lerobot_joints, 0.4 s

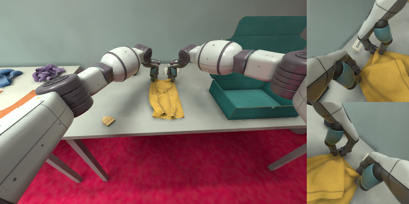R joints 122 34 -101 64 82 -46 22, 997 -212 21, -3 -1 -100, 97 25 -4, 0, tips 23 53 151, 30 73 154, 6 69 153. L joints 112 7 -77 46 67 -56 12, 1016 -76 21, -3 2 -100, -89 46 4, 0, tips 24 -51 151, 31 -71 154, 6 -70 153. Torso joints 335. Base. Head -5 42. Camera 245 -7 491, 74 -7 -67, -9 -100 0
{"right_j1.pos": 122.4, "right_j2.pos": 33.8, "right_j3.pos": -100.7, "right_j4.pos": 64.5, "right_j5.pos": 81.5, "right_j6.pos": -46.2, "right_j7.pos": 22.2, "right_grip.pos": 0, "right_thumb_x.pos": 23.4, "right_thumb_y.pos": 53.0, "right_thumb_z.pos": 150.7, "right_index_x.pos": 30.3, "right_index_y.pos": 72.5, "right_index_z.pos": 154.1, "right_middle_x.pos": 6.2, "right_middle_y.pos": 69.2, "right_middle_z.pos": 152.9, "left_j1.pos": 112.3, "left_j2.pos": 6.8, "left_j3.pos": -77.0, "left_j4.pos": 45.8, "left_j5.pos": 66.9, "left_j6.pos": -56.2, "left_j7.pos": 12.0, "left_grip.pos": 0, "left_thumb_x.pos": 23.9, "left_thumb_y.pos": -51.1, "left_thumb_z.pos": 150.7, "left_index_x.pos": 30.8, "left_index_y.pos": -71.3, "left_index_z.pos": 154.4, "left_middle_x.pos": 6.4, "left_middle_y.pos": -69.6, "left_middle_z.pos": 153.0, "t1.pos": 334.8, "forward.pos": 0.0, "left.pos": 0.0, "turn_left.pos": 0.0, "pan.pos": -5.1, "tilt.pos": 42.1}

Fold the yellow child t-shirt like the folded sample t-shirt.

{"right_j1.pos": 122.3, "right_j2.pos": 33.7, "right_j3.pos": -100.7, "right_j4.pos": 64.1, "right_j5.pos": 81.8, "right_j6.pos": -46.7, "right_j7.pos": 21.7, "right_grip.pos": 0, "right_thumb_x.pos": 24.4, "right_thumb_y.pos": 72.0, "right_thumb_z.pos": 142.6, "right_index_x.pos": 29.4, "right_index_y.pos": 55.8, "right_index_z.pos": 147.8, "right_middle_x.pos": 6.2, "right_middle_y.pos": 62.2, "right_middle_z.pos": 150.9, "left_j1.pos": 112.1, "left_j2.pos": 7.1, "left_j3.pos": -77.1, "left_j4.pos": 46.2, "left_j5.pos": 66.5, "left_j6.pos": -56.2, "left_j7.pos": 12.8, "left_grip.pos": 0, "left_thumb_x.pos": 24.5, "left_thumb_y.pos": -70.5, "left_thumb_z.pos": 142.4, "left_index_x.pos": 29.3, "left_index_y.pos": -52.3, "left_index_z.pos": 147.4, "left_middle_x.pos": 6.6, "left_middle_y.pos": -64.3, "left_middle_z.pos": 150.7, "t1.pos": 334.4, "forward.pos": -0.2, "left.pos": 0.0, "turn_left.pos": 0.0, "pan.pos": -5.2, "tilt.pos": 41.9}
